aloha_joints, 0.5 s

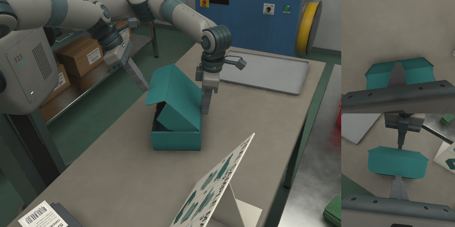R joints 134 18 -117 123 -84 60 -88, 538 -28 1032, 40 5 -92, 12 -99 0, 0. L joints 102 1 -111 48 120 -88 50, 726 4 925, -15 -2 -99, 13 -99 0, 0. Torso joints 620. Base. Camera 859 -786 1580, -24 74 -64, 97 23 -10
[1.781, 0.019, -1.942, 0.834, 2.089, -1.538, 0.872, 0.00, 2.343, 0.312, -2.046, 2.140, -1.466, 1.041, -1.530, 0.00, 0.620, 0.000, 0.000, 0.000]

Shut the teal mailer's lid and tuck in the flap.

[1.787, 0.016, -1.936, 0.825, 2.097, -1.556, 0.867, 0.00, 2.273, 0.286, -2.095, 2.079, -1.539, 1.005, -1.541, 0.00, 0.620, 0.000, 0.000, -0.001]
